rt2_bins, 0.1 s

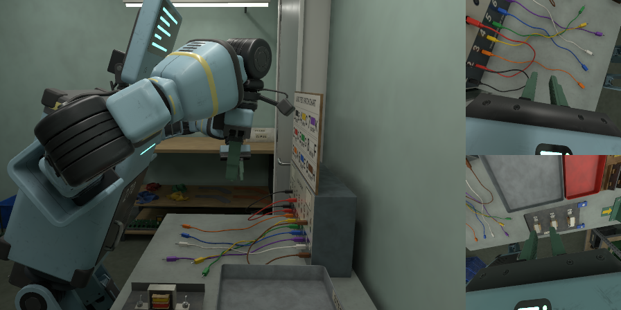R 395 -344 349, -12 1 -99, -1 -100 0, 25. L 410 239 180, 6 -50 -86, -99 -11 -1, 25. Base. Camera 399 -987 508, 0 98 -19, 100 0 0

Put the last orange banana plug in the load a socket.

0 128 128 128 128 128 128 198 114 125 122 128 128 89 198 128 128 128
